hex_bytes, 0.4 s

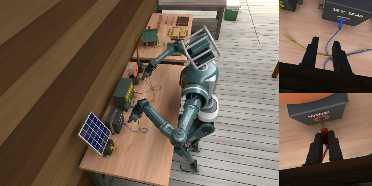R -85 1247 1492, -50 86 12, 24 1 97, 12. L -168 1113 895, -51 85 12, 25 1 97, 27. Base. Camera 1298, -6 69 72, 100 9 0

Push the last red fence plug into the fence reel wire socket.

8F47FF8947FE80C7FEFFF800800800800800800C1D800800800
